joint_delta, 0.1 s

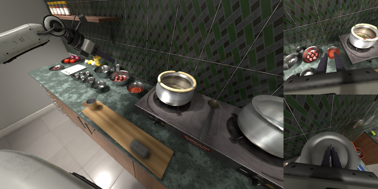R joints 107 61 -81 92 -125 98 65, 581 -495 383, 51 -49 -71, -70 -72 0, 7. L joints 114 77 -99 92 -78 56 -9, 595 414 330, 69 -28 -67, -37 -93 0, 27. Torso joints 400. Base. Head 23 40. Camera 148 33 549, 70 30 -64, 39 -92 0

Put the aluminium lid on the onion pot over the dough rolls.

R514459514517537490468493 L500501500501500499500500 B500500500
